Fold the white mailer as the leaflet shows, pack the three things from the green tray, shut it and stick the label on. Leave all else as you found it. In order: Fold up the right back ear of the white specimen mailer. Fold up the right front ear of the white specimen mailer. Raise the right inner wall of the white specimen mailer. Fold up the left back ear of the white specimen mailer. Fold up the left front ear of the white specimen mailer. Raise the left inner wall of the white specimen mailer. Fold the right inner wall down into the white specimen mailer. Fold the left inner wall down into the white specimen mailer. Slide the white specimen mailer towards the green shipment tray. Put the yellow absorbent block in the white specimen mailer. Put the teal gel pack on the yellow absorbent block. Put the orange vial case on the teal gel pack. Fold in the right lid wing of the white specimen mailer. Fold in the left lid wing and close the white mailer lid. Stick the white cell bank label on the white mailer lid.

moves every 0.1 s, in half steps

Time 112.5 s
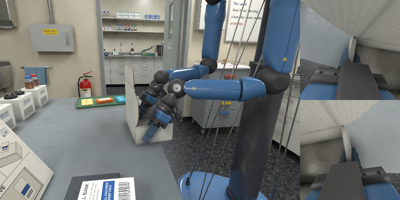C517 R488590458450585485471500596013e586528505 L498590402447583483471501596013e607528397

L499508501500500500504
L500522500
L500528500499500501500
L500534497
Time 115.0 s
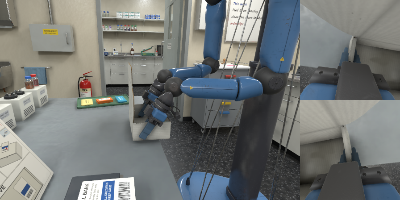C517 R491589463449585491483500599013e590528507 L495589406448585491483500599013e604528397

R507498507499506499500 L495500509501506501500
hold
hold
hold
B502499500
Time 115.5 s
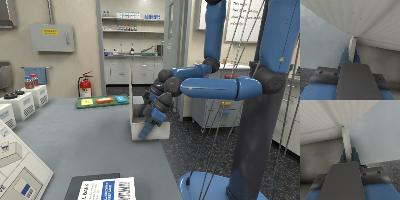C517 R492589463448585492485500599013e591528508 L495589407447585492485500599013e604528397

B508494500
B516487500
B523481500
R493504502500500497500 B529477500
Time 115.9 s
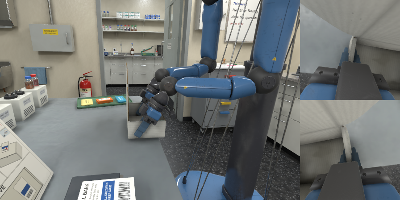C517 R486588467448585492485500599013e584528512 L489588410447584492485499599013e597528401

B534474500
B535472500
R500500497 B534473499
B531475499
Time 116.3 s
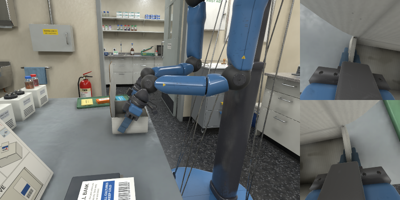C517 R468589477449586492485500599013e566528521 L471589420448585492485500599013e580528411

B527479500
B522483500
B515489500
B506495500
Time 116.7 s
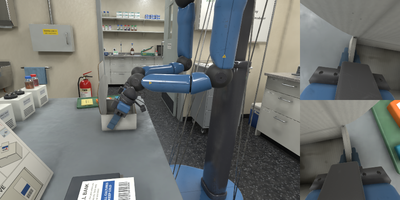C517 R456589483449586492485500599013e555528527 L459589427448585492485500599013e568528417

hold
hold
hold
hold
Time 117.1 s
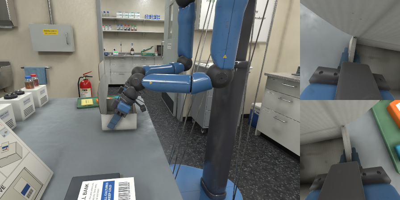C517 R457589483448585493485499599013e555528527 L460589426447585492485500599013e569528417

L496500502
hold
hold
hold
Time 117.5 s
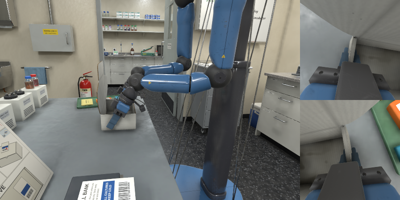C517 R456589483449586492485500599013e555528527 L459589427448585492485500599013e568528417

hold
R500504500500500500540 L500504500500500500537
R500510500500500500540 L500508500
R500506500500500500540 L500506500
